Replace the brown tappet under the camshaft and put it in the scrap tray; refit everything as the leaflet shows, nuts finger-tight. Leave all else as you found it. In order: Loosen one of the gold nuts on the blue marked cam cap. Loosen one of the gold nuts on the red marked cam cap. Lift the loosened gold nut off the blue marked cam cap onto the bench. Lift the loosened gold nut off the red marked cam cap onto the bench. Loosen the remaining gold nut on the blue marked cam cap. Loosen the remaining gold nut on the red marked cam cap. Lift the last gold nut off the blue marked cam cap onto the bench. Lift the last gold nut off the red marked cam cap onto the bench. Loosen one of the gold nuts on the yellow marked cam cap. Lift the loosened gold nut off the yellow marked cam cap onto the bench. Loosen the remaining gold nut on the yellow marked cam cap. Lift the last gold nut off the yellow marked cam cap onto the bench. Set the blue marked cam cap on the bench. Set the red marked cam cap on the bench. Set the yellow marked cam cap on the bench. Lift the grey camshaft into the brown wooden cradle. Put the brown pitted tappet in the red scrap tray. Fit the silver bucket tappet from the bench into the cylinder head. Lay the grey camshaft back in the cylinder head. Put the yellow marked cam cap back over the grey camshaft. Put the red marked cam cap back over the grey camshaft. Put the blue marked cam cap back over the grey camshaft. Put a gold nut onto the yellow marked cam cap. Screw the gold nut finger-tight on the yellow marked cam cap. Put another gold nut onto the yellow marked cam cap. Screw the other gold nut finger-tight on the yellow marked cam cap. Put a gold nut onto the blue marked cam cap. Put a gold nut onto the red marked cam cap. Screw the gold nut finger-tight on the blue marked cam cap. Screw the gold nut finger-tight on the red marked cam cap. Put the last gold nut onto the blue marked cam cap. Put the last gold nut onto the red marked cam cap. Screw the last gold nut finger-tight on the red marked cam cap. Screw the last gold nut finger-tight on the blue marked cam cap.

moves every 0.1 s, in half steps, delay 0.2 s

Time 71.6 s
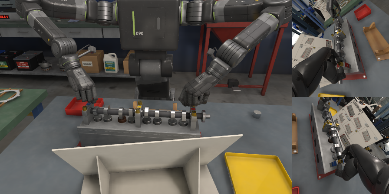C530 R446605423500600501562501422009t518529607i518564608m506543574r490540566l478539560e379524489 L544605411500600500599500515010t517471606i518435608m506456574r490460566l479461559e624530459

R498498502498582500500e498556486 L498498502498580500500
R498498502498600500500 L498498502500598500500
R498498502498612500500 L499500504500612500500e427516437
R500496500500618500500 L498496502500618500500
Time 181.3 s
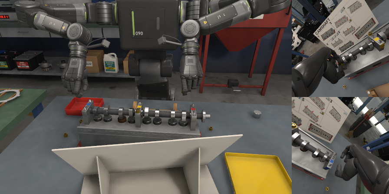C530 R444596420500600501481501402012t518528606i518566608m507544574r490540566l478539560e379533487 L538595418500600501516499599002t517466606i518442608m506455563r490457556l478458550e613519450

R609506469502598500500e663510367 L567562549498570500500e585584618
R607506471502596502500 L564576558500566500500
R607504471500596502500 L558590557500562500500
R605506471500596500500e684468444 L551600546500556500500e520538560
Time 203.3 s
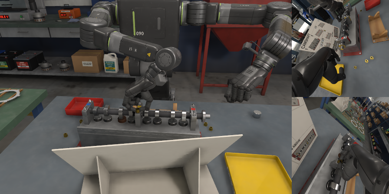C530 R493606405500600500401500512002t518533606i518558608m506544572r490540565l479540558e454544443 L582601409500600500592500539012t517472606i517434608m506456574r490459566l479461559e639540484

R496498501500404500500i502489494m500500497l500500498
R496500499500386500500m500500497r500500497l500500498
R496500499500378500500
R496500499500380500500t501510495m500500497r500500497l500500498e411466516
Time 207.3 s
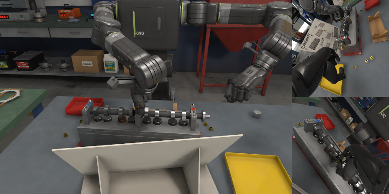C530 R494605404500600500478500597004t518533606i518559609m506545563r490542556l478541551e465545444 L582601410500600500592500539012t517472606i517434608m506456574r490459566l479461559e639540484

R496496499500624500500i500503500
R496494501500624498500
R496494503500622498500i500502500m500499504r500500503l500499502e357498530
R496496503500622498500m500498507r500499504l500498505
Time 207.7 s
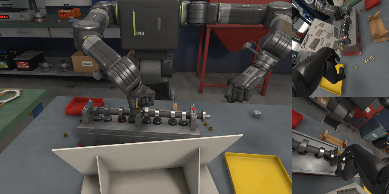C530 R494606403499600500551501586009t518530606i518563608m506545563r490542556l478541551e444547444 L582601409500600500592500539012t517472606i517434608m506456574r490459566l479461559e639540484

R498496502500622498500m500498508r499501505l500499504e388474540
R498496502499610496500m500500506r500499506
R496496503498598498500m500501505l500500502e441444528
R496498503500586498500
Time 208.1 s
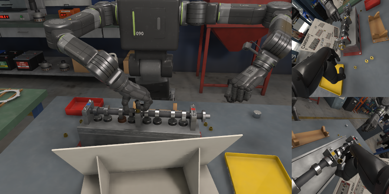C530 R494606403498600500598501521009t518529606i518564608m506543569r490541560l478540555e419545450 L582601410500600500592500539012t517472606i517434608m506456574r490459566l479461559e639540485

R498496502500574498500r500500502
R498498502500564498500l501500502e507424505
R497498505500556500500i500499500e518426502
R497498505500556500500r500500501e514458500
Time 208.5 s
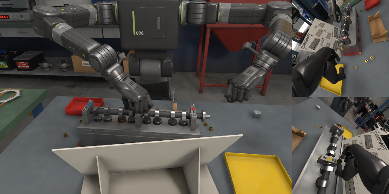C530 R493606403499600500592501461010t518529606i518565608m506544574r490540565l478540557e411533454 L582601409500600500592500539012t517472606i517434608m506456574r490459566l479461559e639540484

R497498505500562500500l500500501e498504500
R497498505500568500500e490542497
R496498503498572500500l500499501e493564493 Le498500500
R496496501498584500500e510562486
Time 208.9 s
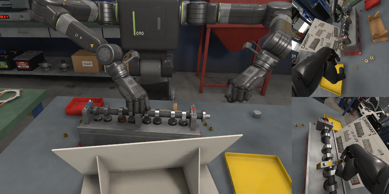C530 R493606404499600501570501428009t518529606i518564608m506544574r490540566l479540559e413525454 L583601409500600500592500539012t517472606i517434608m506456574r490459566l479461559e639540484

R498498500498600500500
R500498502498614500500e576518463
R501496504498622500500
R499498504500624500500
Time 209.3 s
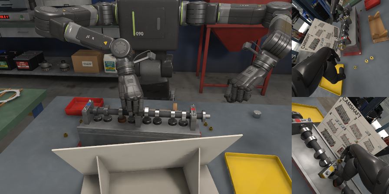C530 R492606404500600501520501402009t518529606i518564608m506544574r490540566l479539560e414536452 L582601410500600500592500539012t517472606i517434608m506456574r490459566l479461559e639540484

R499500506502624502500e609514469
R499500506502622502500
R499498506500622502500e601510484
R501500508502624502500
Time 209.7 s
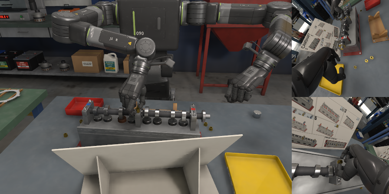C530 R493606404501600500441501419009t518529606i518564608m506544574r490540566l479539560e432540445 L583601409500600500592500539012t517472606i517434608m506456574r490459566l479461559e639540484

R503496506500622502500e590524496
R503498506502596502500e567516501
R501496504500552500500
hold
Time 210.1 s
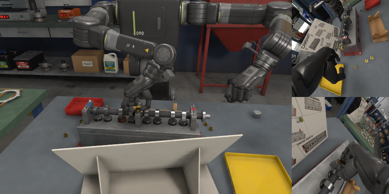C530 R493606405500600500401500489009t518529606i518564608m506544574r490540566l479539560e450544443 L582601409500600500592500539012t517472606i517434608m506456574r490459566l479461559e639540484

R496498503500502500500
hold
R498500502
hold
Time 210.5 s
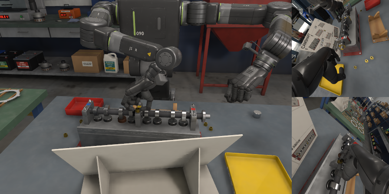C530 R493605405500600500401500512009t518529606i518564608m506544574r490540566l479539560e454544443 L582601409500600500592500539012t517472606i517434608m506456574r490459566l479461559e639540484

hold
hold
R499498504
hold
hold
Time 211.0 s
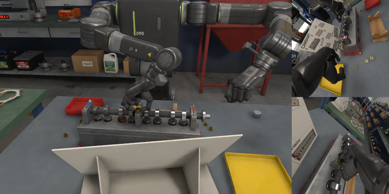C530 R493606405500600500401500512009t518529606i518564608m506544574r490540566l479539560e455544443 L582601409500600500592500539012t517472606i517434608m506456574r490459566l479461559e639540484

hold
Rt500505500i501495500
hold
Ri500495500
Rt500501500i500495500
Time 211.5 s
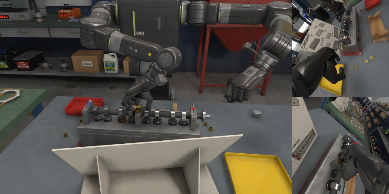C530 R493606405500600500401500512006t518531606i518562608m506544574r490540566l479539560e455544443 L582601409500600500592500539012t517472606i517434608m506456574r490459566l479461559e639540484

Rt500497500i500495500
Rt500500499i500498498
Rt500505497i501495496m500500498r500500497l500501498
Rt501510496i502492494m500500497l501500497
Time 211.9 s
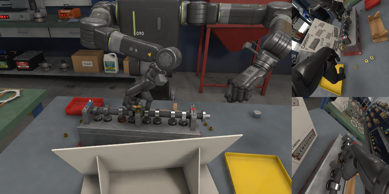C530 R493606405500600500401500512004t518532606i518558609m506544574r490540566l479539560e455544443 L582601409500600500592500539012t517472606i517434608m506456574r490459566l479461559e639540484

R498498502500486500500t501509496i502491495m500500497
R498498500500462500500t501510496i502489495m500500497r500500497l501501497
R496498501500432500500m500500497l501500497
R496498499500404498500m500500497r500500497e438486502
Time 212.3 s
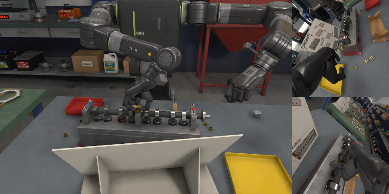C530 R493606405500600500400500506002t518534606i519558607m506544571r490540563l479539557e454544443 L582601409500600500592500539012t517472606i517434608m506456574r490459566l479461559e639540484

R496500499500386498500m500500497r500500497l500500498
R496500499500378500500
R498500498500378500500t501510495m500500497r500501497l500501498e409464516
R498500498500380500500
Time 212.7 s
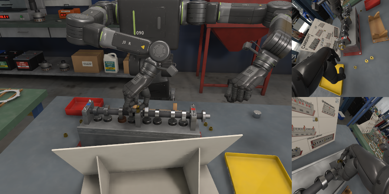C530 R493605405500600500418500443002t518534606i518557608m506544567r491540560l479539554e443541444 L582601410500600500592500539012t517472606i517434608m506456574r490459566l479461559e639539484

R498500498500380500500m500500497l500501498e407478529
R500500498500378500500m500501498r499501498
R500500500500382500500e420488535
R500500500500392498500
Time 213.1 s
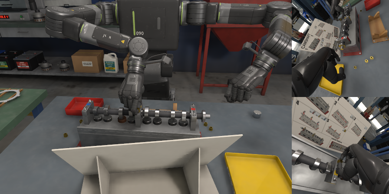C530 R493605404500600500476500403002t518534606i518557608m506544565r491541557l479540552e424535448 L582601410500600500592500539012t517472606i517434608m506456574r490459566l479461559e639540484

R500500502502402498500e459480522
R500500502502414498500m500500499r500502499l500501500
R500500502500426500500
R500500502500434500500
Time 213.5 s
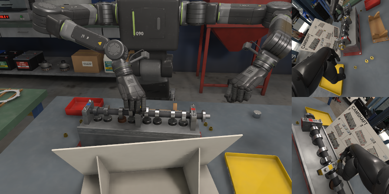C530 R493605403499600500556501417002t518534606i518558608m506545563r490542556l479541551e411532454 L582601409500600500592500539012t517472606i517434608m506456574r490459566l479461559e639540484

R500500500500436500500
R500500500500432498500e494572499
R500500502500428498500e503598495
R500500502500426498500e519594491
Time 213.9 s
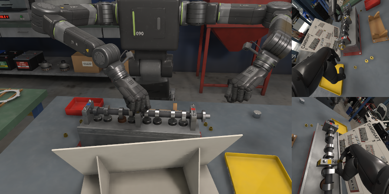C530 R493605403499600500587501451002t518534606i518557608m506545562r490543556l478542551e410533455 L582601410500600500592500539012t517472606i517434608m506456574r490459566l479461559e639540485

R500500502500414500500
R500500502500400500500
R501500504500388500500
R501500504500380500500e615502458
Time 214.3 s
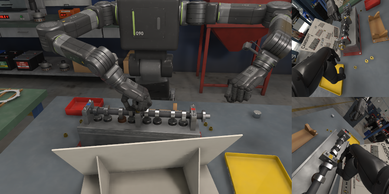C530 R494605403500600500600500494002t518534606i518557608m506545562r490543556l478542551e412549453 L582601409500600500592500539012t517472606i517434608m506456574r490459566l479461559e639540484

R501500504500378502500
R501500504500376502500
R499500504500378502500
R499500504500376502500
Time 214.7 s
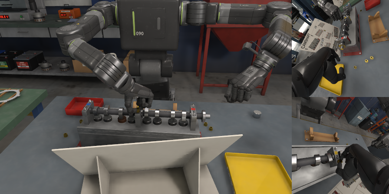C530 R494605404501600499567500574002t518534606i518557608m506545562r490543556l478542551e433551446 L582601409500600500592500539012t517472606i517434608m506456574r490459566l479461559e639540484

R497500505501382504500e626474503
R497498505499386504500e592462506
R497498505499408504500
R496498503500448502500
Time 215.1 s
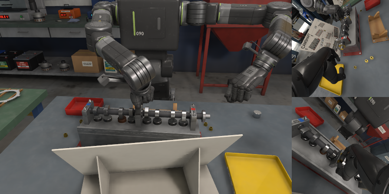C530 R494605405501600500492500600002t518534606i518557608m506545562r490543556l478542551e459548444 L582601410500600500592500539012t517472606i517434608m506456574r490459566l479461559e639540484

hold
hold
hold
R498498502498504502500t500506497i501494497
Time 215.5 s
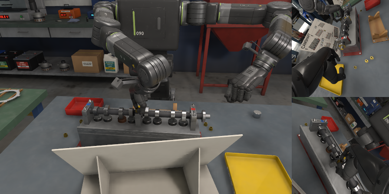C530 R494605405501600501461500592002t518534606i518557608m506545562r490543556l478542551e465544444 L582601410500600500592500539012t517472606i517434608m506456574r490459566l479461559e639540484

R498498500498510502500t500501500i500499500
R498498500498528500500t500499500i500501500
R500500500500550500500t500498500i500502500
R498500500500582500500t500497500
R498498500500606500500t500497500i500502500
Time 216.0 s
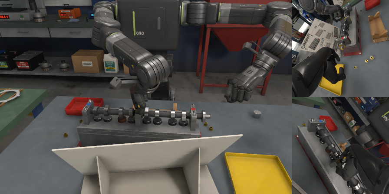C530 R494605405500600500468500595003t518534606i518559609m506545562r490543556l478542551e465545444 L582601409500600500592500539012t517472606i517434608m506456574r490459566l479461559e639540484

R496496499500618500500t500497500i499504500e383504498
R496496499500622500500t500499500i499504499
R496496501500624498500m500499502r500499502l500499501e357498516
R496496503500624498500m500499506r500498504l501498503
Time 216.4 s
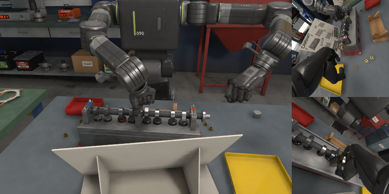C530 R495606404500600500522500598007t518531606i518561608m506545562r490543556l478542551e451547443 L583601409500600500592500539012t517472606i517434608m506456574r490459566l479461559e639540484

R496496503500622498500m500500507r500496505l501497504
R496496503500620498500m500501507r500498506l501499505e388476540
R496496503497608496500m500500506l500499504
R496496503498596498500
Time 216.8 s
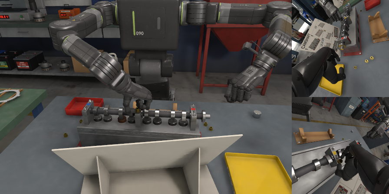C530 R494606403499600500592501539009t518530606i518564608m506544567r490541559l479540554e424547448 L582601409500600500592500539012t517472606i517434608m506456574r490459566l479461559e639540485

R496498503498586498500m500499503r500500502l500500502e466436519
R496496503500574498500r500500502
R497496505500564498500r500500502l501500502
R497496505500560498500r500500502
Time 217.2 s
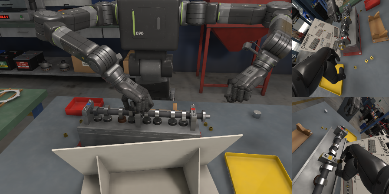C530 R494606403499600500596501473009t518530606i518565608m506544573r490540563l478539558e411537453 L582601410500600500592500539012t517472606i517434608m506456574r490459566l479461559e639540485

R497500505500558500500l500500501e512458500
R497500505502564500500e502506498
R498498502500570500500e491548495
R496498501498576500500e497570492
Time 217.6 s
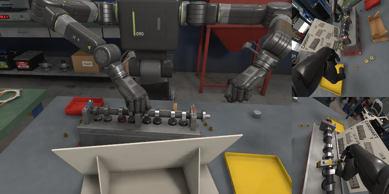C530 R493606404499600500576501436009t518530606i518565608m506543574r490540566l479539560e412525454 L582601410500600500592500539012t517472606i517434608m506456574r490459566l479461559e639540484

R496496501498588500500
R496498503500606500500
R501496504498618500500
R501498504498624500500e596518461
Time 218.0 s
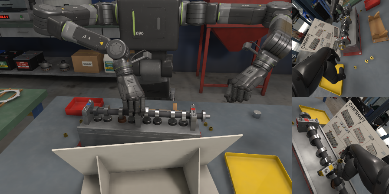C530 R493606404500600501535501406009t518530606i518565608m506543574r490540566l478539560e412535453 L582601409500600500592500539012t517472606i517434608m506456574r490459566l479461559e639540484

R499498504500624502500e608514463
R499498506500622502500e605510471
R499498506502622502500
R499498506502624502500e601510486
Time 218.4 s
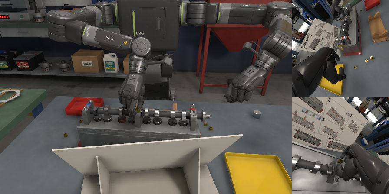C530 R493606404501600500455500411009t518530606i518565608m506543574r490540566l478539560e428539446 L583601409500600500592500539012t517472606i517434608m506456574r490459566l479461559e639540484

R501500506502624502500
R503496506500620502500e588520496
R503498506502588500500
R499496504500544500500e530502500
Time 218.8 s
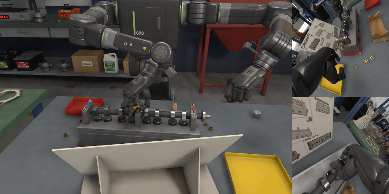C530 R493606404501600500407501463009t518530606i518565608m506543574r490540566l478539560e447542443 L582601409500600500592500539012t517472606i517434608m506456574r490459566l479461559e639539484

R497498505
hold
hold
Rt499504500i500496500
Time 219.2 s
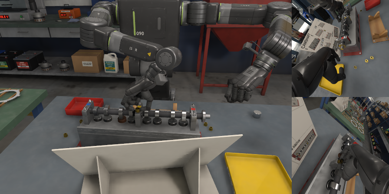C530 R493605405500600500401500513009t518530606i518565608m506543574r490540566l478539560e454544443 L582601409500600500592500539012t517472606i517434608m506456574r490459566l479461559e639540484

Rt500505500i501495500
Rt500504500
Rt500500501i501495500
Rt500497500i500495500
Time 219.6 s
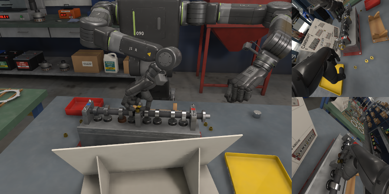C530 R493605405500600500401500512005t517533606i518562608m506543574r490540566l478539560e454544443 L582601409500600500592500539012t517472606i517434608m506456574r490459566l479461559e639540484

Rt500498500i500499500
Rt500503498i500497498m500500499r500500499l501500499
Rt501508496i502494495m500500497r500500497l501500497
R500498502500492500500t501511495i502491495
